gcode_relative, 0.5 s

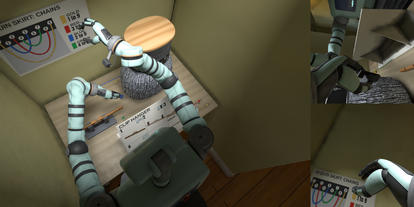R 632 -28 1327, 67 56 -48, 66 -16 73, 28, tips 13 19 104, 18 60 105, 3 60 106. L 551 -62 946, 17 -58 -80, 83 52 -20, 26, tips 13 -20 104, 17 -57 105, 4 -58 105. Base. Camera 85 94 1890, 29 -30 -91, -57 -82 9

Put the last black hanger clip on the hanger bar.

T1 G91 G1 X-0.1 Y-0.4 Z0.2
T2 G91 G1 X-46.7 Y8.2 Z-87.2 A20.8 B-2.9 C-28.0 S10.6
